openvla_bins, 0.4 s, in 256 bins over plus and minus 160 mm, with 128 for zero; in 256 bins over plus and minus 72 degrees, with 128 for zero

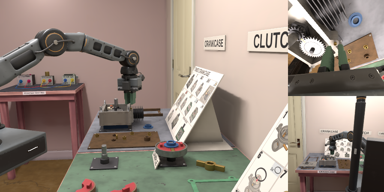R -61 23 1222, 3 98 17, 94 3 -34, 13. Base. Camera 354, -2 -98 -17

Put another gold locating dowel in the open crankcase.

117 121 90 128 166 135 60 128 128 128
